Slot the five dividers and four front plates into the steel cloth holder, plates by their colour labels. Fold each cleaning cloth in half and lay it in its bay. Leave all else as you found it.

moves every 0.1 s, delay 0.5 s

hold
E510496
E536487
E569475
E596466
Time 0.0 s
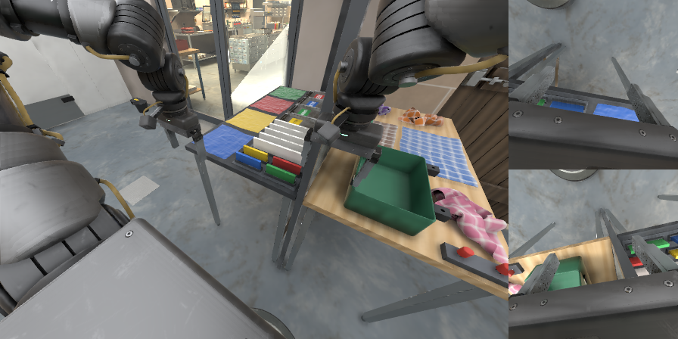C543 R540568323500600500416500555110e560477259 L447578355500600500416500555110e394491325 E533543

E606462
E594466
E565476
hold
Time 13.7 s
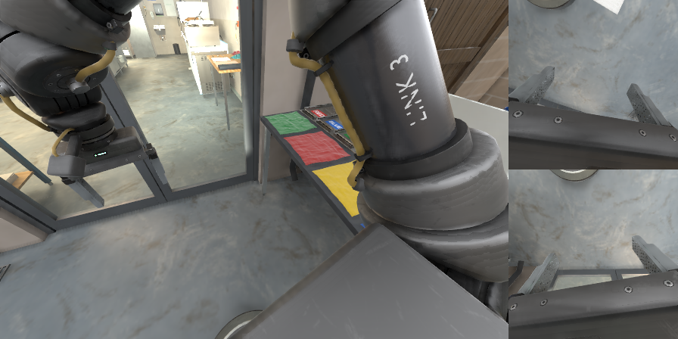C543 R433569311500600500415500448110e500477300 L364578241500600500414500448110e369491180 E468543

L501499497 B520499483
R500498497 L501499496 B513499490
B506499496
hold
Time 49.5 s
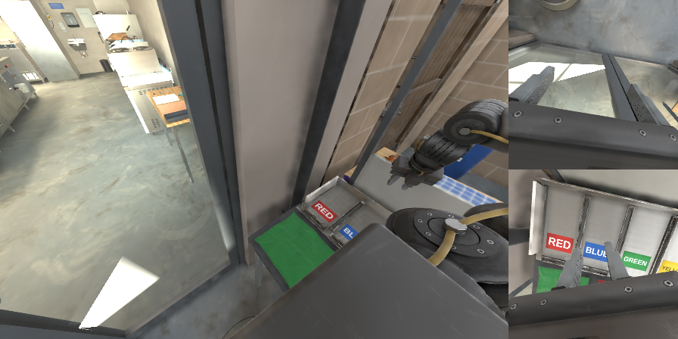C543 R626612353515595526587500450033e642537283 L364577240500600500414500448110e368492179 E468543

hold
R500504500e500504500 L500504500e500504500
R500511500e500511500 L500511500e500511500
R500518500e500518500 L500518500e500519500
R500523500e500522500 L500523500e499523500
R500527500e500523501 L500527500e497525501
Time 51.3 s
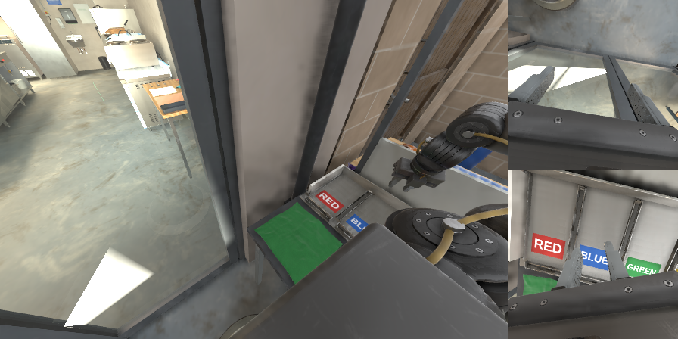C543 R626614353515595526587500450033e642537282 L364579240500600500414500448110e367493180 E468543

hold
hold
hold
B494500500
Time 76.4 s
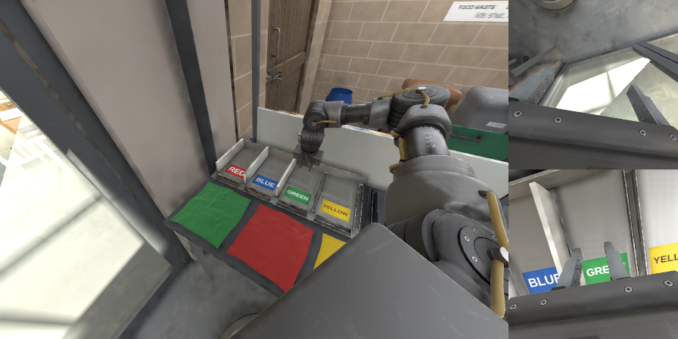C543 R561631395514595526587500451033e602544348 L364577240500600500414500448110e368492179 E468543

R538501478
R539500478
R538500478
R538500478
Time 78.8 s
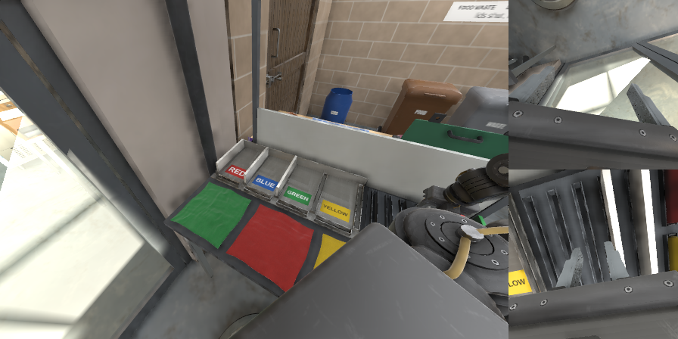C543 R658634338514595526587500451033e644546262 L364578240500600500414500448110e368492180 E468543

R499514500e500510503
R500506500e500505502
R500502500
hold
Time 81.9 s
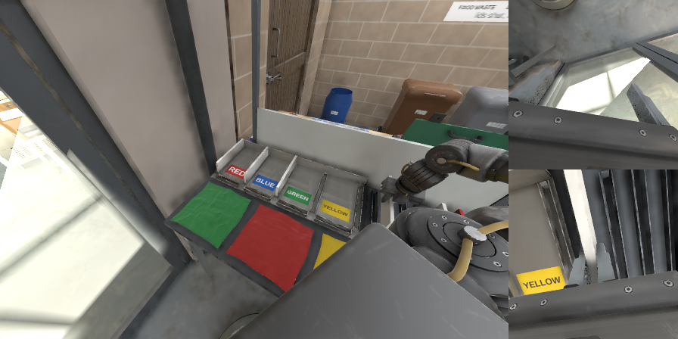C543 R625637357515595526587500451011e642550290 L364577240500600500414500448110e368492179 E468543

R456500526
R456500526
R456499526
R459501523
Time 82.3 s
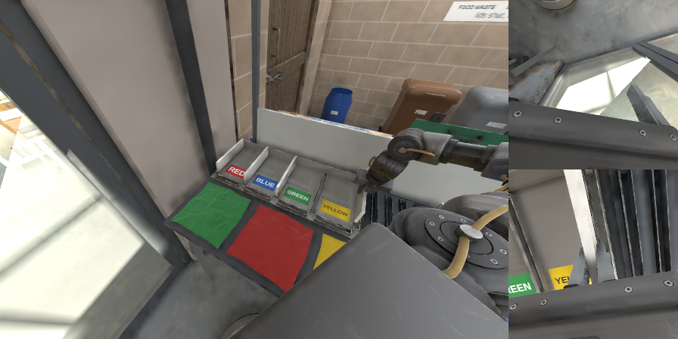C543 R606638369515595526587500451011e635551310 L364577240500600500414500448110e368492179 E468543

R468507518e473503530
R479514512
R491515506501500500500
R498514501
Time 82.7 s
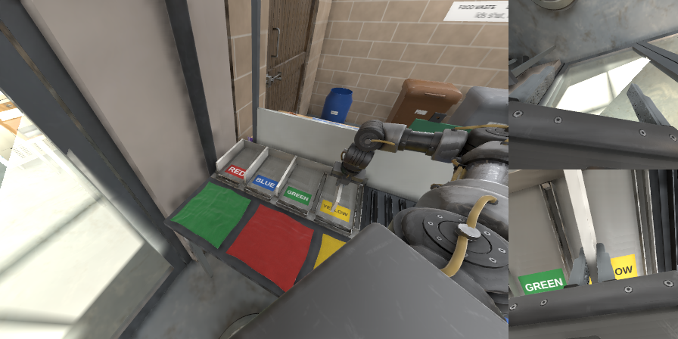C543 R587638380515595526587500451011e623554329 L364577240500600500414500448110e368492179 E468543

R501508499
hold
hold
hold
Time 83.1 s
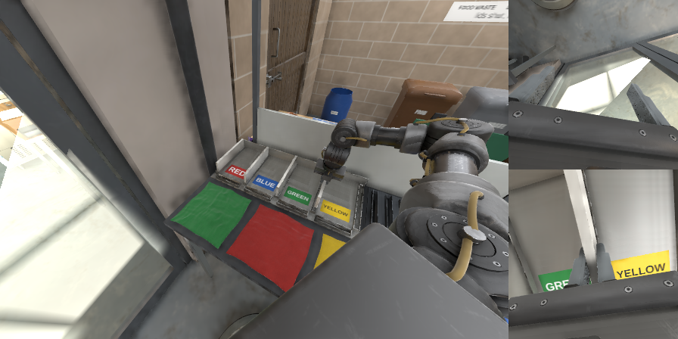C543 R578643386515595526587500451011e615556338 L364578240500600500414500448110e368492179 E468543

hold
R499502499
R499505499
R499507500
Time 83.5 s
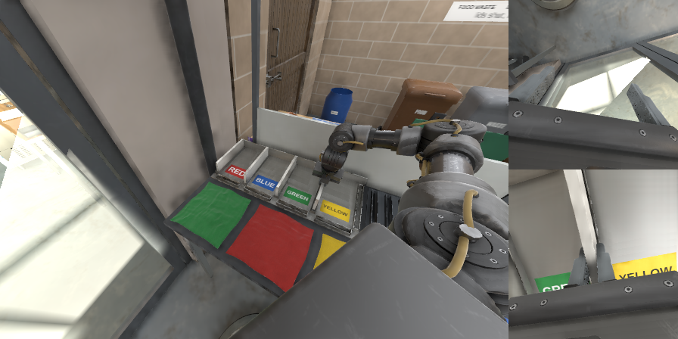C543 R578646386515595526587500451011e615557338 L364578240500600500414500448110e368492179 E468543

R500506500
R500506500
R500506500500500500500
R500506500
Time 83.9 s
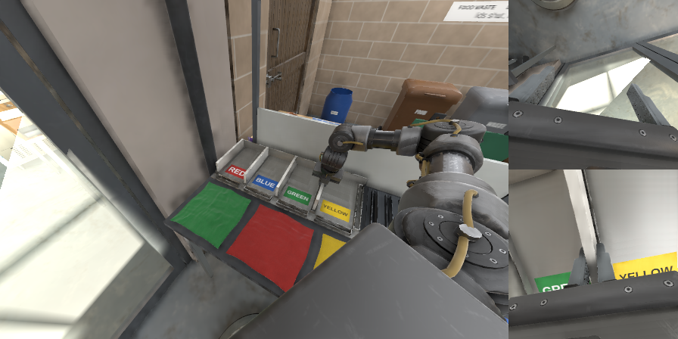C543 R577647386515595526587500451011e614557338 L364578240500600500414500448110e368492179 E468543

R500505499
R500503499
hold
hold
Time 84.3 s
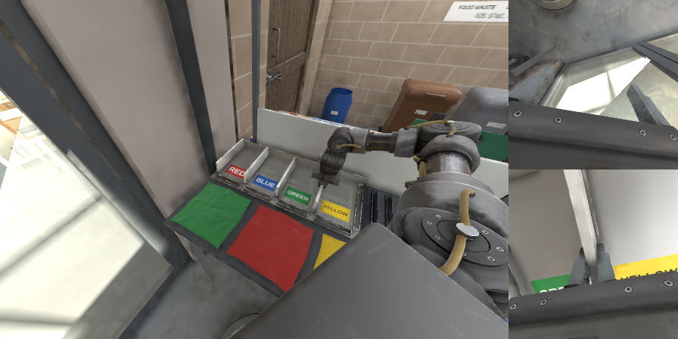C543 R577650386515595526587500451011e614558339 L364578240500600500414500448110e368492179 E468543

hold
R500503500500500500522
hold
hold
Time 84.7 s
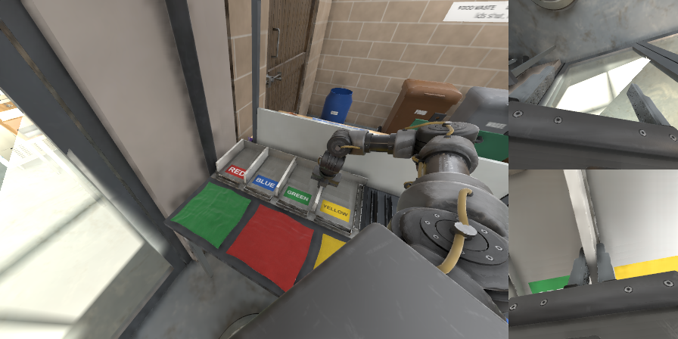C543 R577651386515595526587500451011e614558339 L364578240500600500414500448110e368492180 E468543

hold
hold
hold
hold
hold
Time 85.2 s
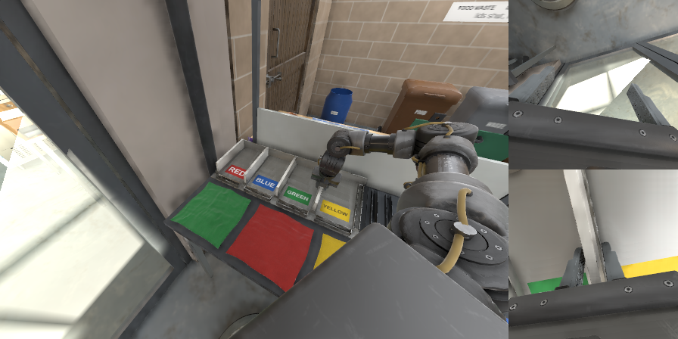C543 R577652386515595526587500451033e614559339 L364578240500600500414500448110e368492179 E468543

hold
R500493500
R500486500
R500477500
R501470499
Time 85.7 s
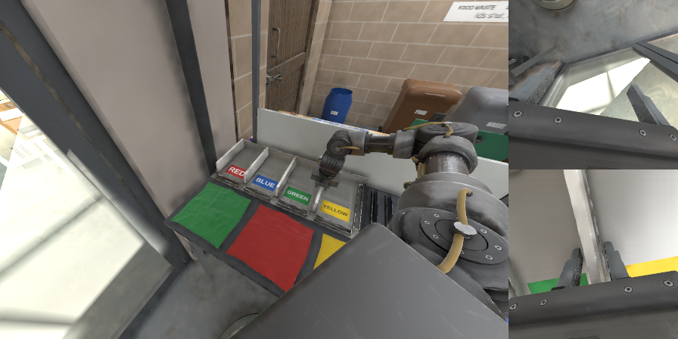C543 R577652386515595526587500451033e614559339 L364578240500600500414500448110e368492179 E468543

R504462497
R511460494
R525470487
R536482481
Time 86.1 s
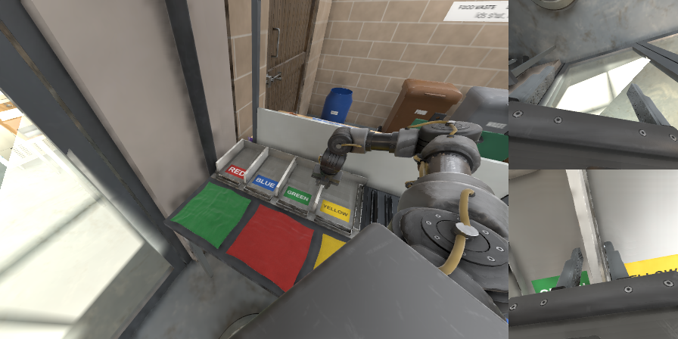C543 R577646386515595526587500451033e615557338 L364578240500600500414500448110e368492179 E468543

R535491481
R528495485
R522496489
R521496489
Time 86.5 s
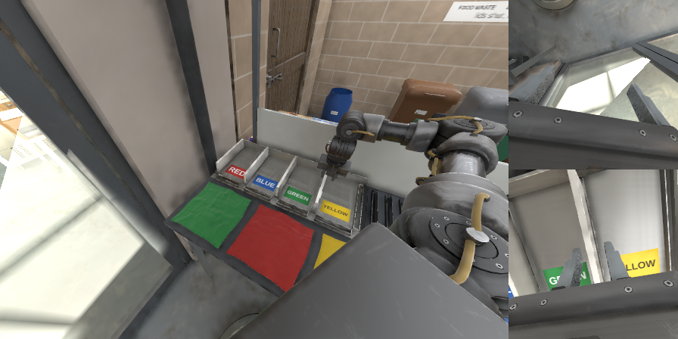C543 R583631383515595527587500451033e621553332 L364578240500600500414500448110e368492179 E468543

R528495485
R539493479e520488462 Le500500499
R545491475e520478455
R546490475e516469455
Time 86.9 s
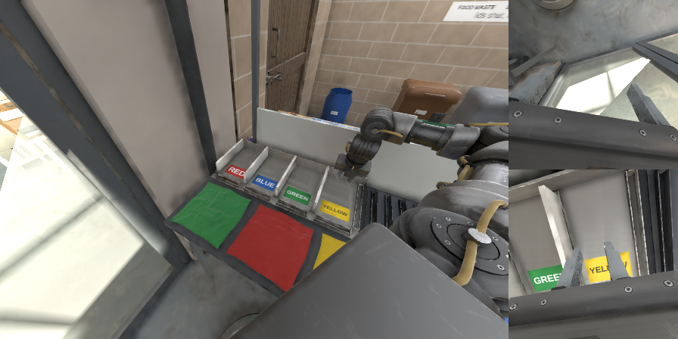C543 R595628376515595526587500451033e629552321 L364577240500600500414500448110e368492179 E468543

R545490476e511465457
R545490477e508470458
R545490477
R545491476
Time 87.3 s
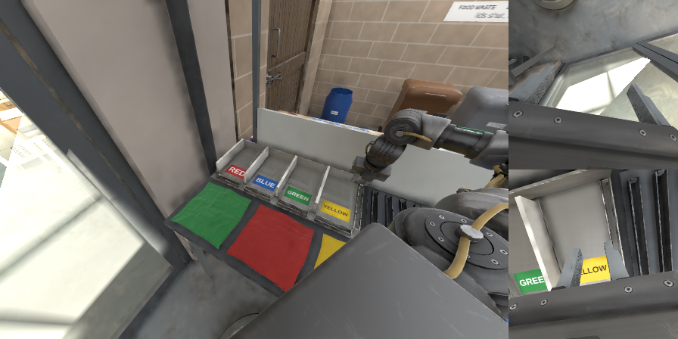C543 R610625368515595526587500451033e637547305 L364578240500600500414500448110e368492179 E468543

R547491475
R546491475
R545491476499500500500e501495469
R544491477
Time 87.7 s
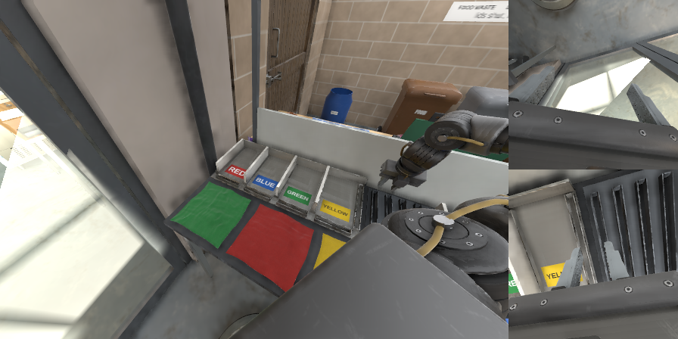C543 R629621358515595526587500451033e641535287 L364577240500600500414500448110e369492179 E468543

R545492476
R544492477
R539492480
R533493482
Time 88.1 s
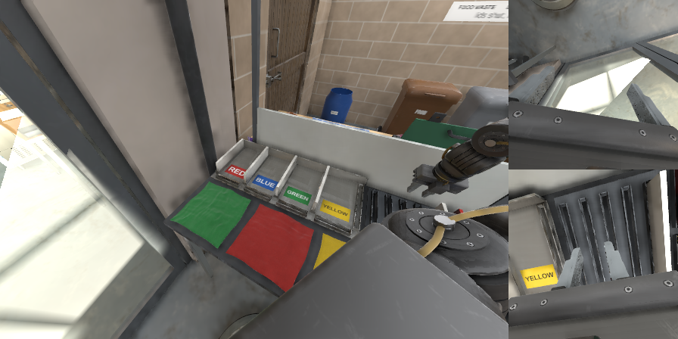C543 R648617348514595526587500451033e642531272 L364577240500600500414500448110e368492179 E468543

R524495487
R517496491
R509498495
hold
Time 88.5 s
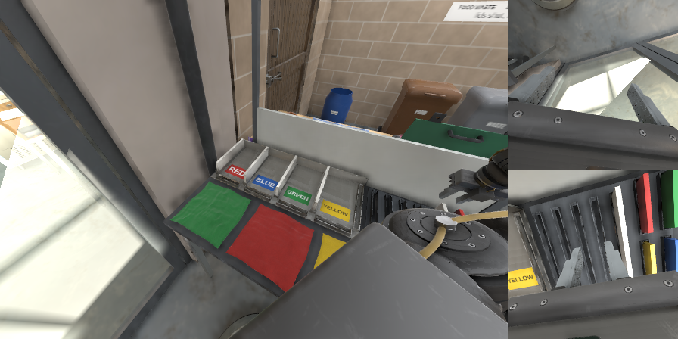C543 R667613338514596526587500451033e641528264 L364577240500600500414500448110e368492179 E468543

R501500500
hold
hold
R500503499
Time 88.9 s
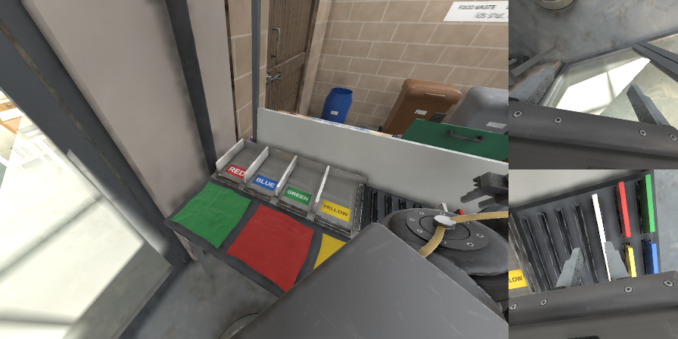C543 R675612334514596526587500451033e641527262 L364577240500600500414500448110e368492179 E468543

R500508498
R500514496e503512496
R500520495
R501527493
R502532492
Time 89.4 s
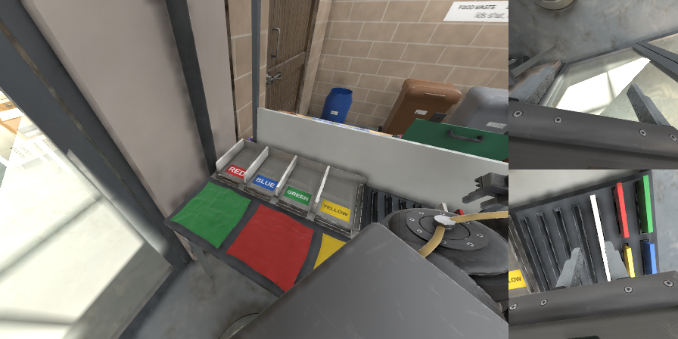C543 R675612333515596525587500451033e641527262 L364577240500600500414500448110e368492179 E468543

R501536492
R501537493
R500537495
R500537497e503526503
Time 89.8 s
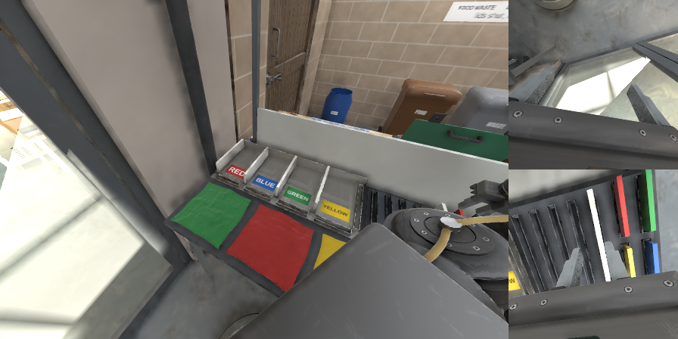C543 R675621331514596526587500451033e642533260 L364578240500600500414500448110e368492179 E468543

R500533499
R500528500
R500520500
R500514500
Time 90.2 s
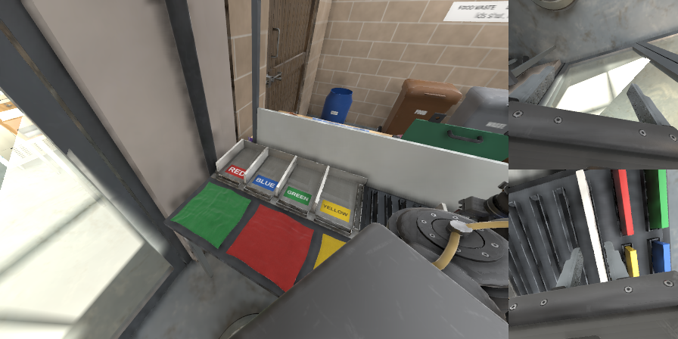C543 R676637328514596526587500451033e643541261 L364578240500600500414500448110e368492179 E468543

R500508499
hold
hold
R499499500500500500466
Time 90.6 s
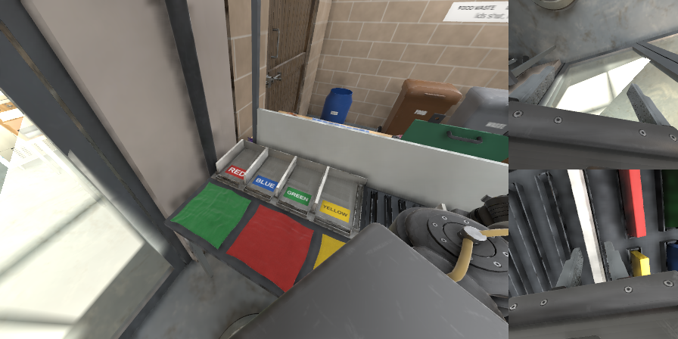C543 R676650328514596526587500451033e644550262 L364578240500600500414500448110e368492179 E468543

hold
R500500500
hold
hold
hold
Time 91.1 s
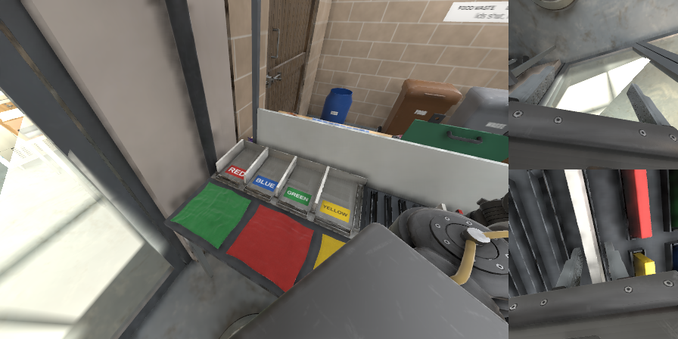C543 R676652328515596525587500451033e644551263 L364578240500600500414500448110e368492179 E468543

hold
hold
R500494501
R500487501
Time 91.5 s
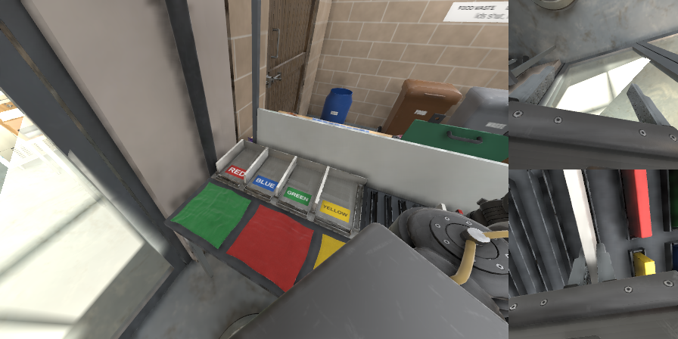C543 R676652328515596525587500451011e644551263 L364578240500600500414500448110e368492179 E468543

R500479500
R498473501
R488473506
R476477513e499490500
R466487520
R461496524
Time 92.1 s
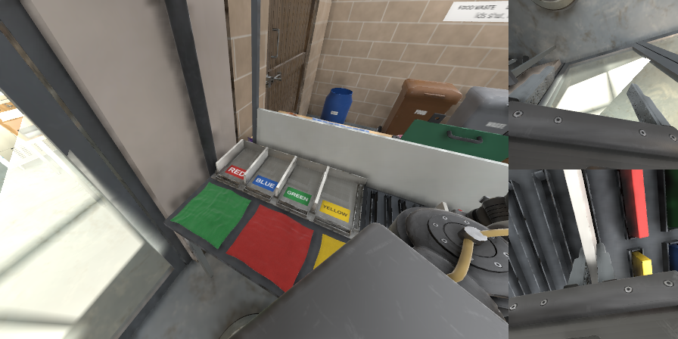C543 R675647328514596525587500451011e644548262 L364578240500600500414500448110e367492179 E468543

R459500526
R458501525
R458500524e500505525
R459500524e500508525
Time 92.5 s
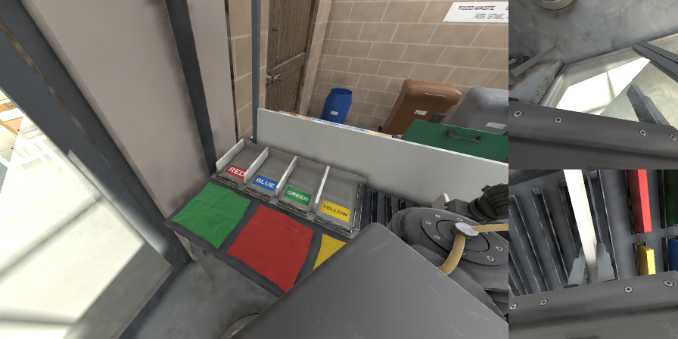C543 R667637333515596525587499451011e644543263 L364578240500600500414500448110e368492180 E468543

R460500524
R460500524
R459501524
R459500524
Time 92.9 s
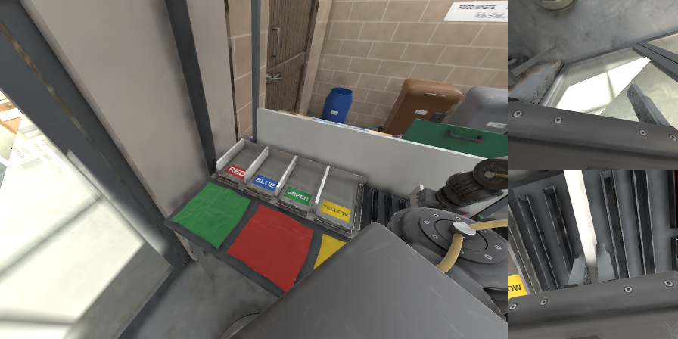C543 R649637344515596525587499451011e644543272 L364577240500600500414500448110e368492179 E468543

R459500524e492509537
R462502522
R471508517
R483515510
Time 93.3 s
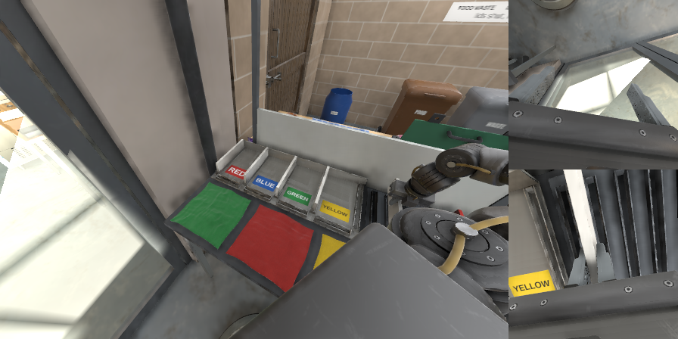C543 R632639354515596525587500451011e643546285 L364578240500600500414500448110e368492179 E468543

R492516504
R498513501
R500507500
hold
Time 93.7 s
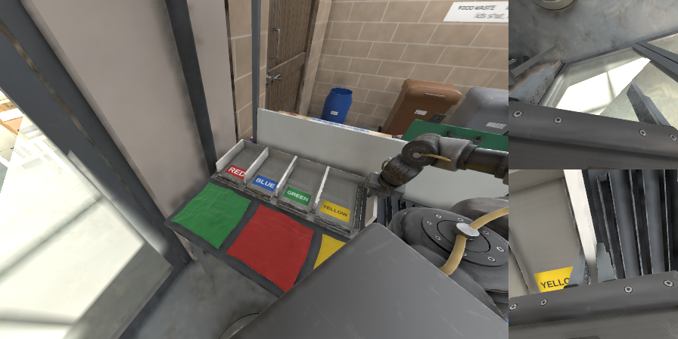C543 R617640364515596525587499451011e639549301 L364578240500600500414500448110e368492179 E468543

R500499499
hold
hold
hold
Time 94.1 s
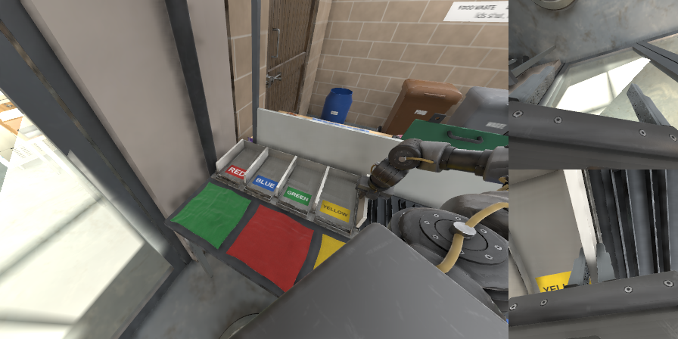C543 R615646365515596525587500451011e637550305 L364578240500600500414500448110e368492179 E468543

R500502500
R500504500
R500505500
R500505500
R500505500
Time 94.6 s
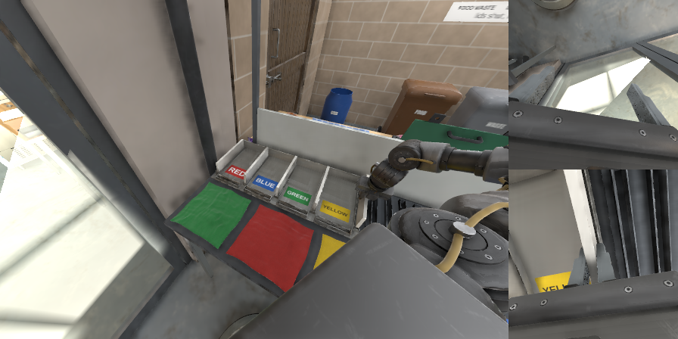C543 R615646365515596525587500451011e637550305 L364578240500600500414500448110e368492179 E468543

R499504499
R499504499
R499505499
R500505500
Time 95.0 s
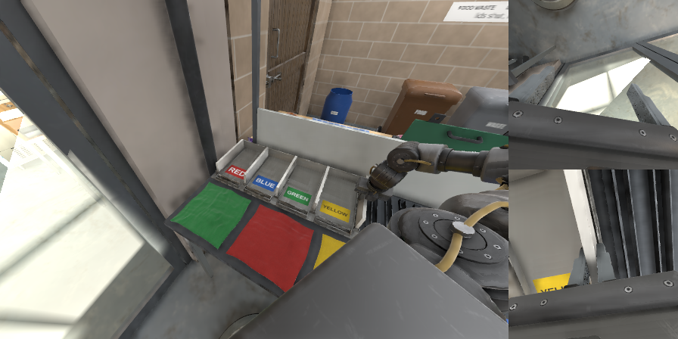C543 R615649365515596525587500451011e637550306 L364578240500600500414500448110e368492179 E468543

R500504500500500501500
hold
R500502499
hold
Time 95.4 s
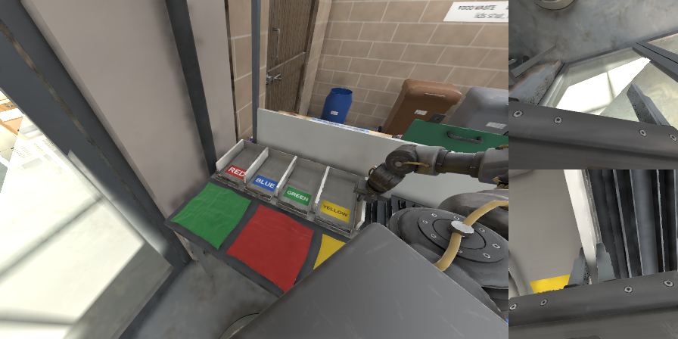C543 R615651365515596525587500451011e637551307 L364578240500600500414500448110e368492179 E468543

hold
R500503500500500500522
hold
hold
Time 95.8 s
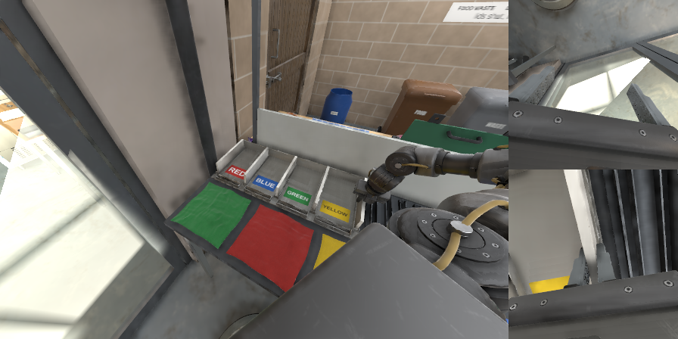C543 R615652365514596526587500451012e637551307 L364578240500600500414500448110e368492180 E468543

hold
hold
hold
hold
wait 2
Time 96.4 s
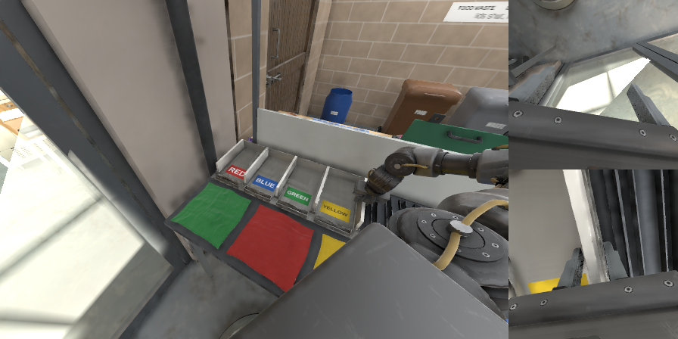C543 R615652365514596526587500451033e636551307 L364578240500600500414500448110e368492179 E468543

R500493500
R500485500
R500474499e505500489
R501467499
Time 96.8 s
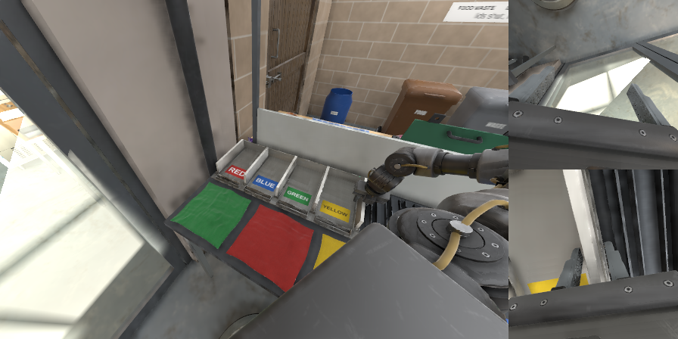C543 R615652365514596526587500451033e637551307 L364578240500600500414500448110e368492180 E468543

R509462497
R520464494
R534478490
R544493486
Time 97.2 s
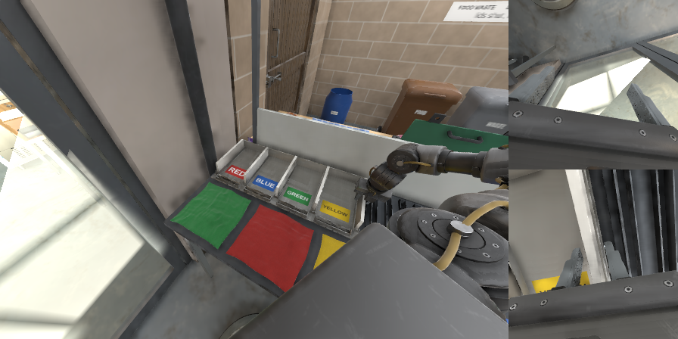C543 R615646365514596526587500451033e638550304 L364578240500600500414500448110e368492179 E468543

R550501484e507497468
R550502484e506500469
R549502485e504499475
R549502485e503498477
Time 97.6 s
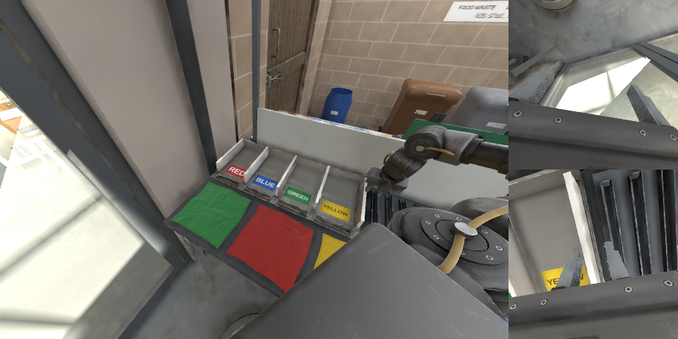C543 R623632363514596526587500451033e641547294 L364577240500600500414500448110e368492179 E468543

R548502484
R549501484
R549501484
R550501484
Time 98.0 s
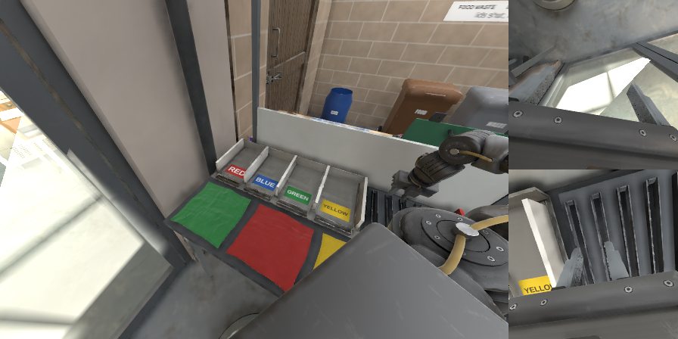C543 R644632356514596526587501451033e643545281 L364577240500600500414500448110e368492179 E468543

R550502484e500501499
R549502485e500504504
R548501485e500504507
R548503485
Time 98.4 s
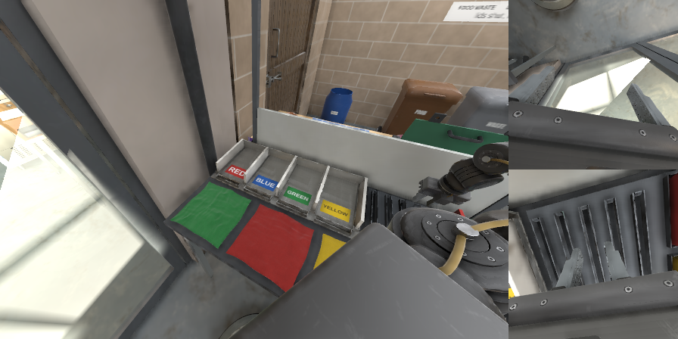C543 R665633349514596526587501451033e644544275 L364578240500600500414500448110e368492179 E468543

R542513487
R533524489
R519532494
R507534499
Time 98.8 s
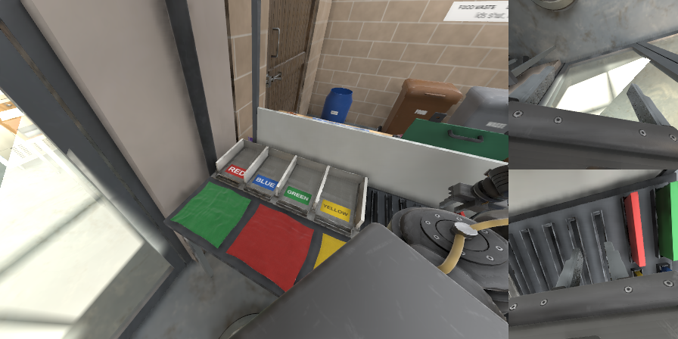C543 R686634342514596526587501451033e644545276 L364578240500600500414500448110e368492179 E468543

R500528501
R499520500
R499510499
hold
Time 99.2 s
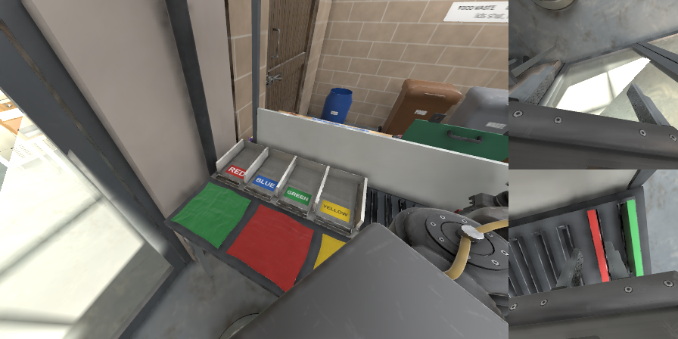C543 R700643337514596526587501451033e643553284 L364578240500600500414500448110e368492179 E468543

hold
hold
R500500500500500500466
hold
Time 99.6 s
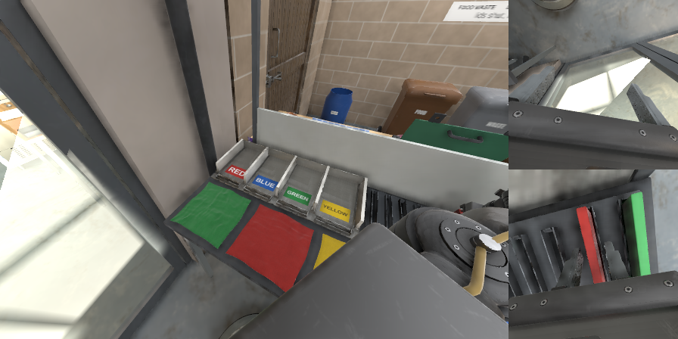C543 R700652338514596526587501451033e642559287 L364578240500600500414500448110e368492179 E468543

hold
hold
hold
hold
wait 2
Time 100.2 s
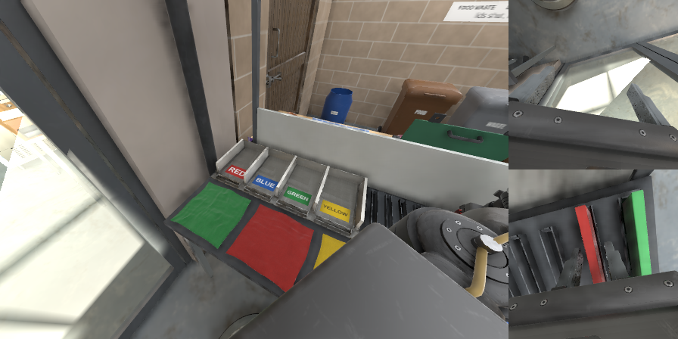C543 R700652338514596526587500451024e642559287 L364578240500600500414500448110e368492179 E468543

R500493500
R500484500
R500473500
R499464500
R497457500e501475489
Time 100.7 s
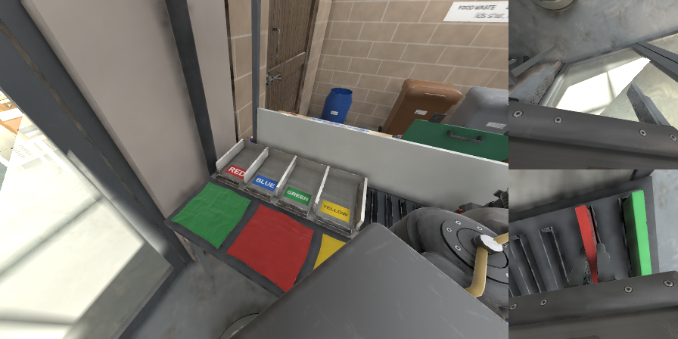C543 R700652338514596526587500451011e642559287 L364578240500600500414500448110e368492179 E468543

R492455502500499500500
R475468507500495500500
R458485512500492500500
R449496514500490500500
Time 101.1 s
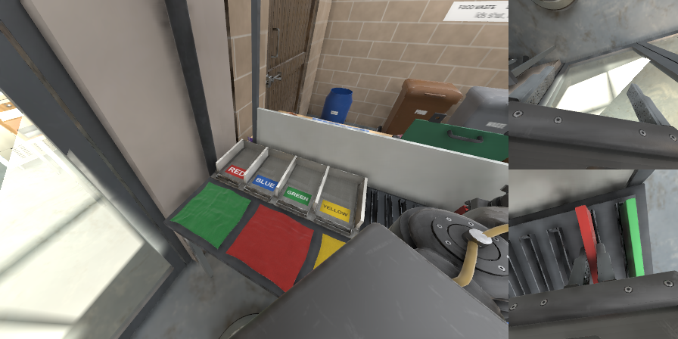C543 R700642338514596526587500451011e643551284 L364578240500600500414500448110e368492179 E468543

R449499514500490501500
R448500514500490501500
R447501515500490501500e500500496
R448501514500490501500e500502501
